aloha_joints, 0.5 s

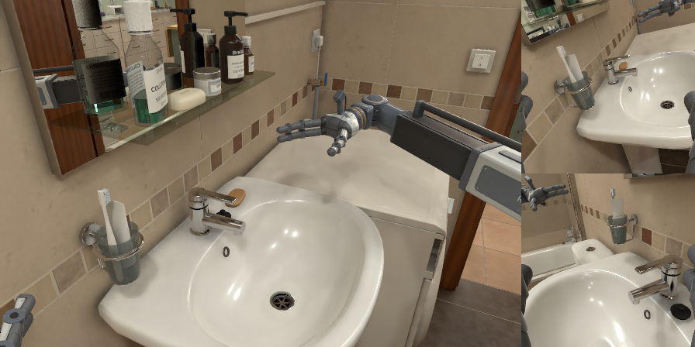R joints 35 94 173 87 -102 7, 632 -288 1090, 40 91 -7, 91 -41 -6, 126, tips 0 -75 146, 12 74 147, -12 74 147. L joints 35 96 199 88 -105 -14, 641 291 1111, 34 -94 -7, -90 -30 -33, 126, tips 0 75 145, 12 -74 147, -12 -74 147. Torso joints 552. Camera 401 440 1420, 37 -80 -48, -90 -43 0
[0.605, 1.679, 0.199, 1.527, -1.833, -0.240, 1.00, 0.000, 0.075, 0.145, 0.012, -0.074, 0.147, -0.012, -0.074, 0.147, 0.615, 1.648, 0.173, 1.515, -1.775, 0.124, 1.00, 0.000, -0.075, 0.146, 0.012, 0.074, 0.147, -0.012, 0.074, 0.147, 0.552]

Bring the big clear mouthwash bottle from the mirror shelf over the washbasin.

[0.591, 1.708, 0.192, 1.480, -1.830, -0.364, 0.84, 0.000, 0.062, 0.146, 0.012, -0.060, 0.147, -0.012, -0.060, 0.147, 0.603, 1.672, 0.160, 1.506, -1.731, 0.151, 0.95, 0.000, -0.070, 0.146, 0.012, 0.069, 0.147, -0.012, 0.069, 0.147, 0.552]
